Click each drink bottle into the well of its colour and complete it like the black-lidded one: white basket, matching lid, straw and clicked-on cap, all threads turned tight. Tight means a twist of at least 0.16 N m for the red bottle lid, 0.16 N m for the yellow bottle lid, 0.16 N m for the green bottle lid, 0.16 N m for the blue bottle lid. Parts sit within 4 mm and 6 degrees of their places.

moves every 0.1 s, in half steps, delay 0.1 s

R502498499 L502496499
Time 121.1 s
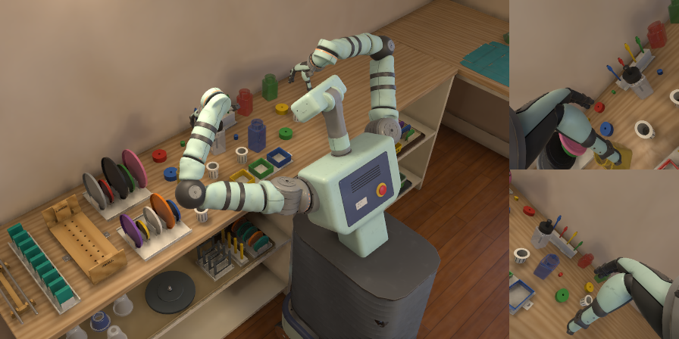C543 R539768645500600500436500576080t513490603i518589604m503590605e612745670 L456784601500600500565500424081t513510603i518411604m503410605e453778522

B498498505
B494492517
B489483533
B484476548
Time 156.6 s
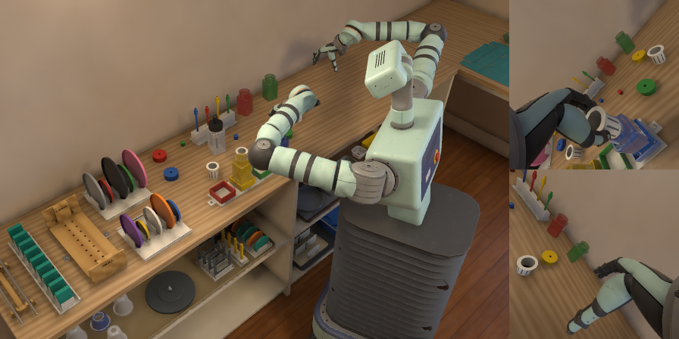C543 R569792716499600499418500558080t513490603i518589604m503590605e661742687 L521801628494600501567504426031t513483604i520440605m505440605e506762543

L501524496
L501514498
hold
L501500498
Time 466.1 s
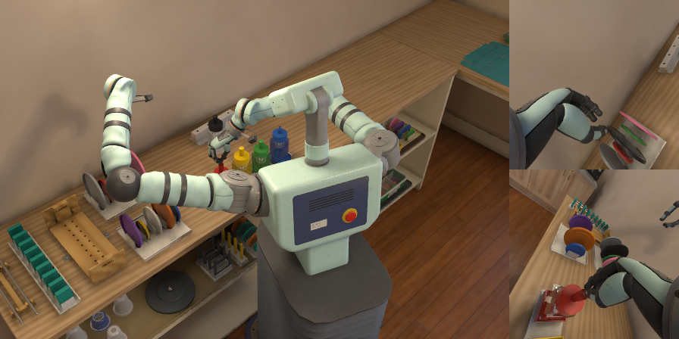C543 R471799582500600500402500479000t513537602i519545605m505545603e559763619 L397757580500600500549500413016t513475604i520446605m505446605e417739491

R503506497t499495502i501502501m500503502
R502508499m500501501
R502510499t500498501
R504514499
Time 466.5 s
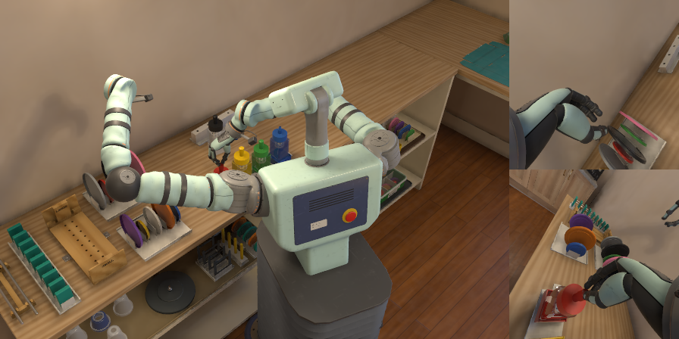C543 R470801582500600500402500479002t513532604i520547606m505547605e559764619 L397757580500600500549500413016t513475604i520446605m505446605e417739491

R504518499
R502522499
R502522501
R502522501
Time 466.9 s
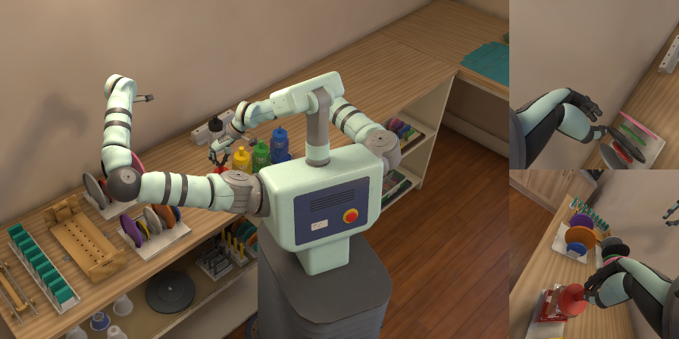C543 R471802582499600500402500479004t512532604i520547606m505550606e559765619 L397757580500600500549500413016t513475604i520446605m505446605e417739491

Ri500500499m500497499
Rt500498501m500496499
R502522499m500495499
Rt500499501i499499500m500497499
Rt501505498i499497499m500495498
Rt501506498
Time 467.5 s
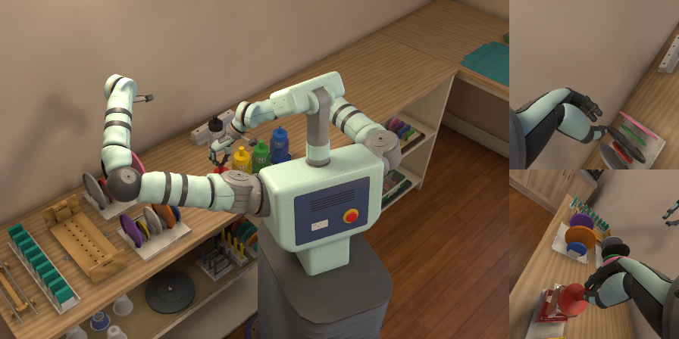C543 R471802582499600500402500479004t512532604i520548605m505550606e559765619 L397757580500600500549500413016t513475604i520446605m505446605e417739491

R502526501
R502528499m500495498
hold
hold
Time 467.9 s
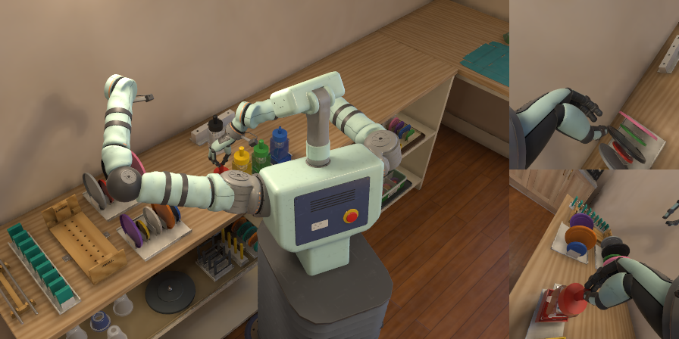C543 R471802582499600501402499479004t512532603i520547605m505550606e559766619 L397757580500600500549500413016t513475604i520446605m505446605e417739491

hold
R500516500t501502500i500499500m500497500
R500502500t500499500i500501500m500500501
R501480502m500501500
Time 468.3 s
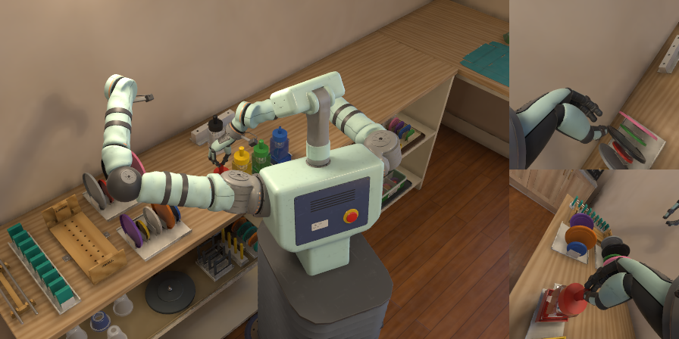C543 R471802582500600500402500479004t513532603i520547605m506550606e559765619 L397757580500600500549500413016t513475604i520446605m505446605e417739491

R505458509500502500500t500498500i500502500m500503500
R509450529498508501500t500496500i500505500m500504499
R512456553500514500500t500489501i500511501m500509500 L507494496
R515468579500520500500t500487501i500513500m500511499
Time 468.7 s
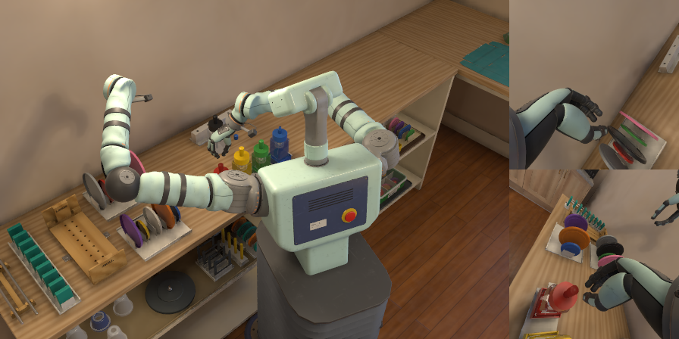C543 R471793589500600500401500485013t512528604i520553605m506554606e562759620 L397757580500600500549500413016t513475604i520446605m505446605e417739491

R515480598500524500500t500489501i500510500m500508500
R515488604500526500500
R515492604501526502500
R515492604502526501500t500498500
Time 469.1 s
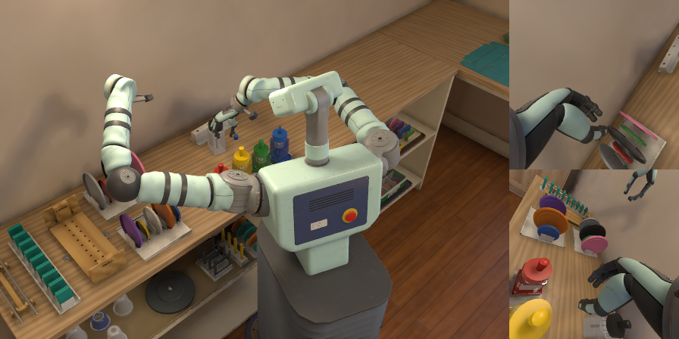C543 R474790611500600499400500504032t512517605i520562605m506562605e569758623 L397757580500600500549500413016t513475604i520446605m505446605e417739491

R514494602502526499500
R514500602500526500500
R514508602500526500500
R516520600502526499500
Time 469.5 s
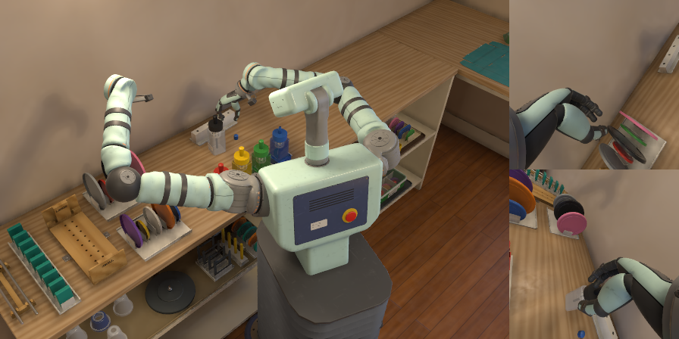C543 R477791634500600499403501523033t512516604i520562605m506562605e572759624 L397757580500600500549500413016t513475604i520446605m505446605e417739491

R514532596502526501500
R511550586502524501500
R512566576502520499500
R510580560502516499500
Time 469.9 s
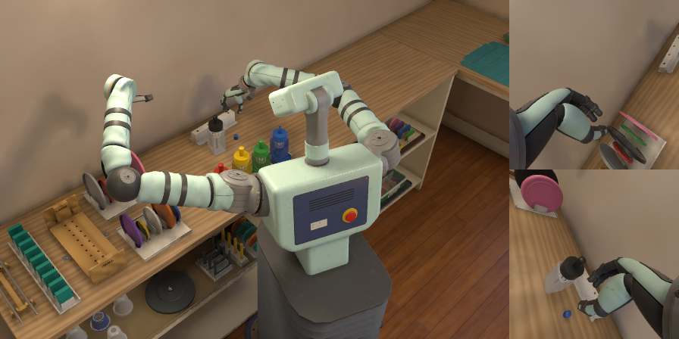C543 R479802654500600499408501540034t512516604i520562605m506562605e571765624 L397757580500600500549500413016t513475604i520446605m505446605e417739491

R507590544502512501500
R504590528502508501500
R505584515
R504570507500502500500
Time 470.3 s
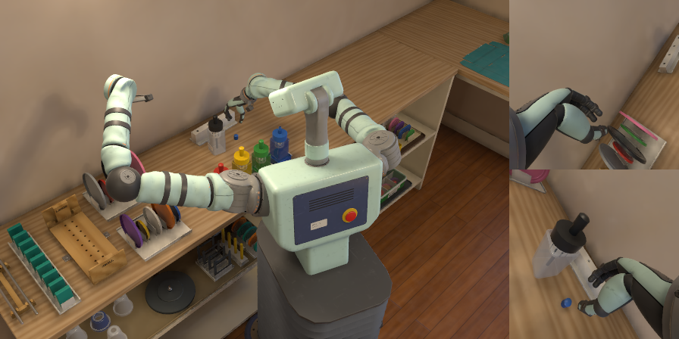C543 R480821662500600500411500546034t512516604i520562605m506562605e569775623 L397757580500600500549500413016t513475604i520446605m505446605e417739491

R503554503
R502534499
R503520497
hold
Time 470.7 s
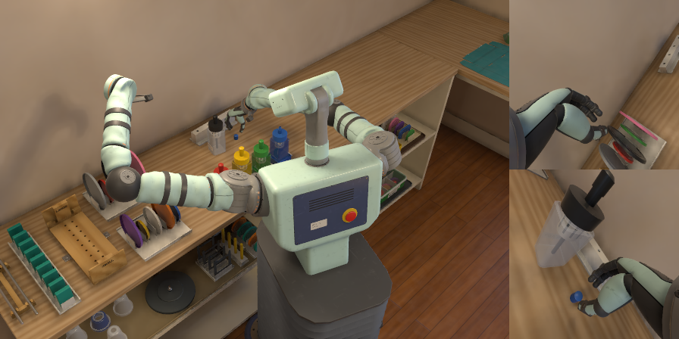C543 R480830662500600499411501546034t512516604i520562605m506562605e568780621 L397757580500600500549500413016t513475604i520446605m505446605e417739491

hold
R501496498
hold
R503498497
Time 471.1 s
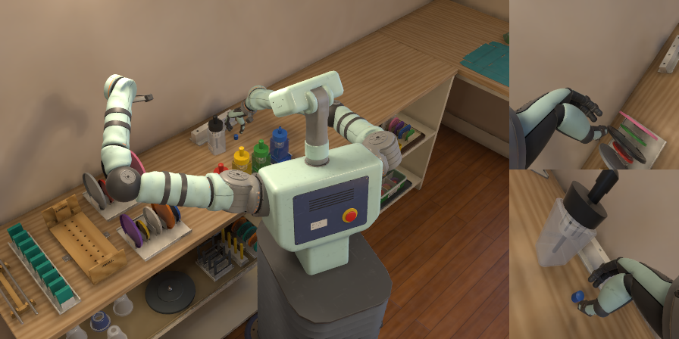C543 R480831662500600500411501546034t512516604i520562605m506562605e567780621 L397757580500600500549500413016t513475604i520446605m505446605e417739491

R504504499
R504512499
R503522497501500502500
R503526497t501503500i500498500m500497500
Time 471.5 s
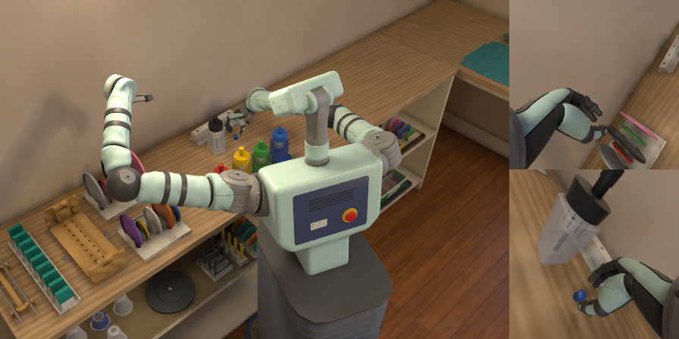C543 R480834662500600500411500546034t512516604i520562605m506562605e567782620 L397757580500600500549500413016t513475604i520446605m505446605e417739491

R504520499t501505500i500496500m500495500
R502512499t500505500i500496500m500494500
Rt500505500i500496500m500494500
R503498497t500504500i500496500m500494500
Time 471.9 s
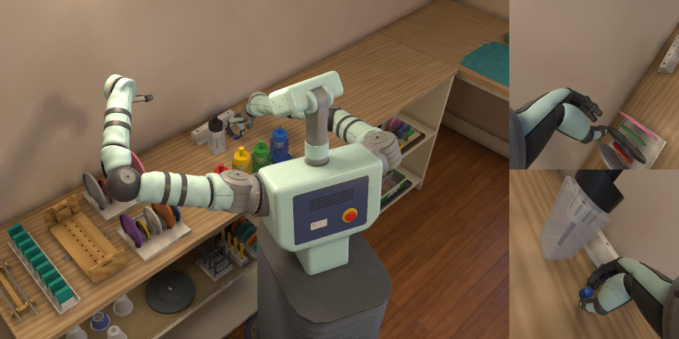C543 R480838662500600500411500546023t513521604i520558605m506556606e567784620 L397757580500600500549500413016t513475604i520446605m505446605e417739491

Rt500504500i500496500m500494500
R503498497t500504500i500496500m500494500
Rt500504500i500496500m500494500
Rt499500500i500496500m500498499
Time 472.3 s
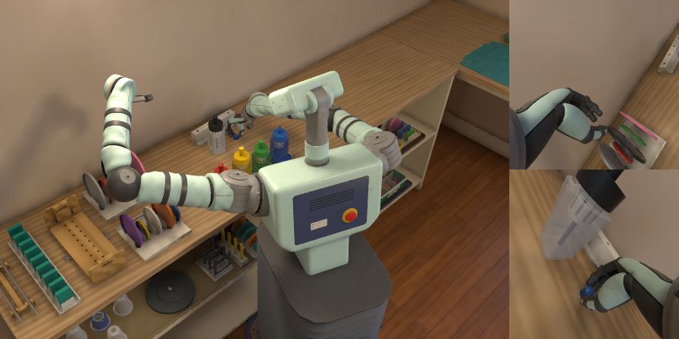C543 R480838662500600500411500546015t513525605i520554605m506550606e567784620 L397757580500600500549500413016t513475604i520446605m505446605e417739491

Rt500499500i500495500m500500499
Ri500495500
Ri500495500
Rt500505499i500499500m500498500
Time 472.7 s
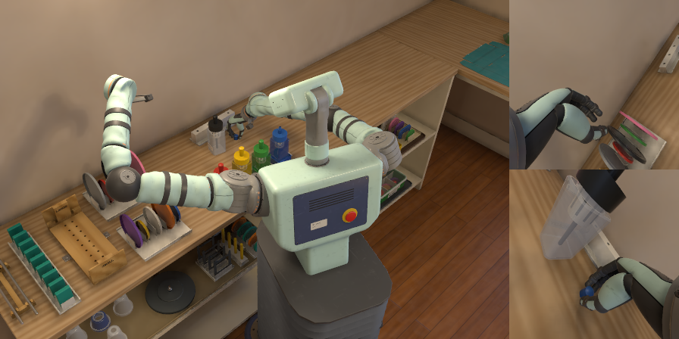C543 R480838662500600500411500546014t513523605i520549606m506550605e567784620 L397757580500600500549500413016t513475604i520446605m505446605e417739491

R503494497t501511498i499498499m499496499
R503484497
R505472496i499496498
R512452492500498500500t501509497i499495498m500495498
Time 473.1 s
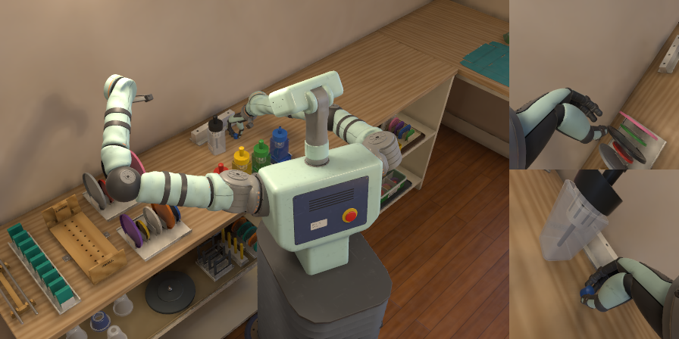C543 R480835662500600500411500546011t513526605i520550606m505549605e568783620 L397757580500600500549500413016t513475604i520446605m505446605e417739491

R521432485500496500500t501510497i499494498
R535418471500492500500t501511496i499494498m500494497e549460525
R549416460500488500500t501513496i499493498e566456526
R559420453500486500500t501514495i498492497m500493496
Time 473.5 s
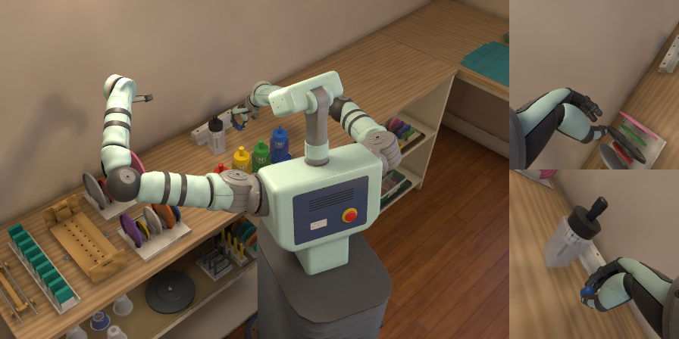C543 R487819657500600501409499541010t513527604i520550605m505549605e579775626 L397757580500600500549500413016t513475604i520446605m505446605e417739491

R563426447498486501500t501515495m500493497
R567430444498484499500
R569434444498482499500
R571436443498482499500
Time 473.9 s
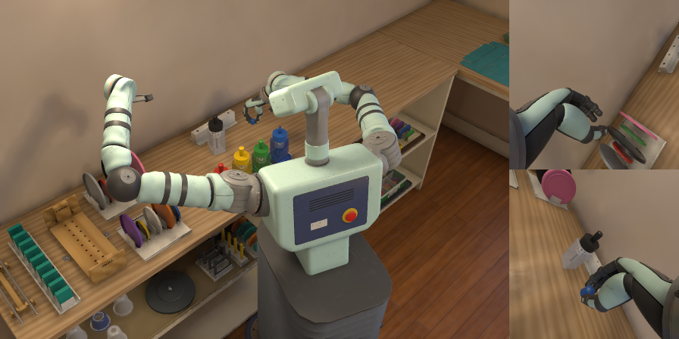C543 R501804645499600501405499530010t513527604i520549605m506549605e596767628 L397757580500600500549500413016t513475604i520446605m505446605e417739491

R571438443498482499500
R565444445498484499500
R560454450498486499500
R552468457498488501500
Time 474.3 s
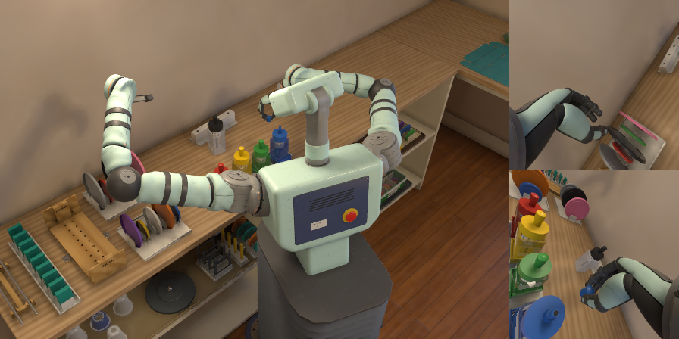C543 R515793634500600501402499519010t513527604i520549605m506549605e610760626 L397757580500600500549500413016t513475604i520446605m505446605e417739491

R544484466498490501500
R528498477498492499500
R515506487
R507504496t501510497i499495498m499495498
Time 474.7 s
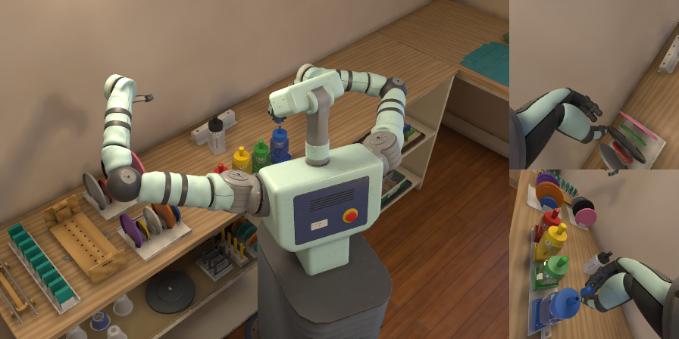C543 R521792628500600500401500514010t513527604i520549605m506549605e617760625 L397757580500600500549500413016t513475604i520446605m505446605e417739491

hold
hold
R505500496506500507500i499494498
R509504495513500515500
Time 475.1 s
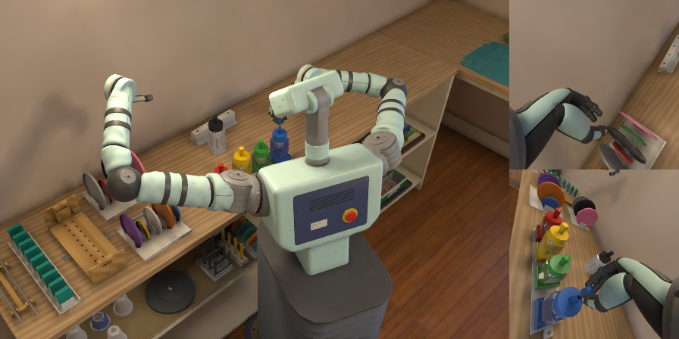C543 R521793628498600501401498514010t513527604i520550605m505549605e618760624 L397757580500600500549500413016t513475604i520446605m505446605e417739491

R513506494517500520500
R515508493519500521500
R512506492518500520500
R508506493513500515500
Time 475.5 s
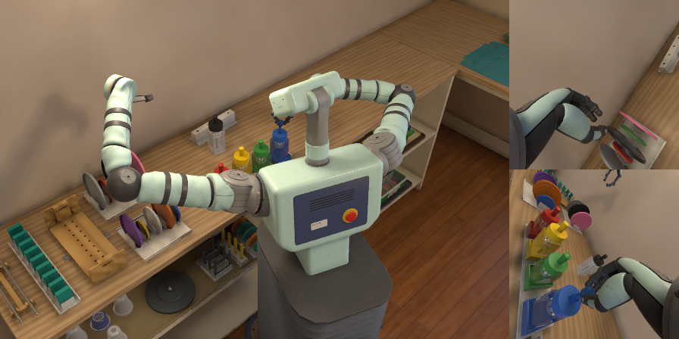C543 R523795627483597515403481512010t513527604i520550605m505549605e626765622 L397757580500600500549500413016t513475604i520446605m505446605e417739491

R503506497507500508500
R501506502503500503500
R497504503
R497504503t500509497
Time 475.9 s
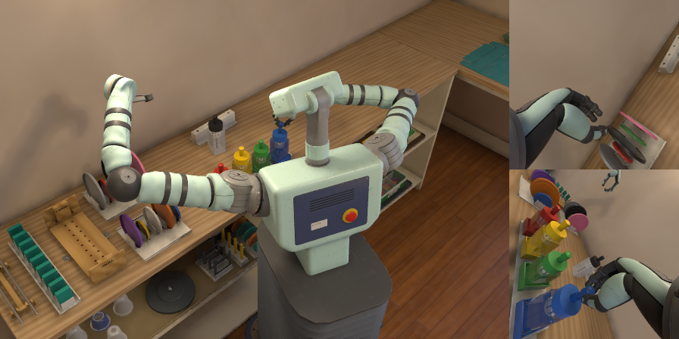C543 R522796628479596518403477512010t513527604i520550605m505549605e627768621 L397757580500600500549500413016t513475604i520446605m505446605e417739491

R499504502
R500502500498500499500
R498500501491500490500
R495500504483500480500
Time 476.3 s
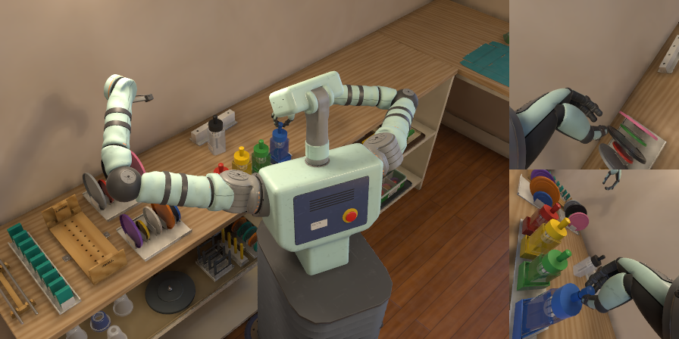C543 R522798628483597515403481512010t512526604i520549605m505549605e625768622 L397757580500600500549500413016t513475604i520446605m505446605e417739491

R495498506478500475500
R497498503478500475500
R500500500487500485500
R503500497
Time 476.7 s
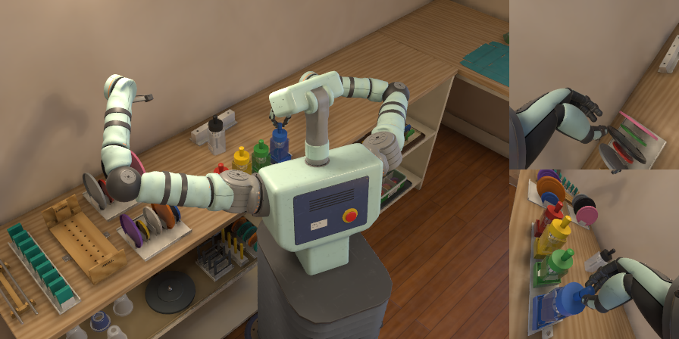C543 R521798629498600501401498514010t512526604i520549605m505549605e618763624 L397757580500600500549500413016t513475604i520446605m505446605e417739491

hold
hold
hold
hold
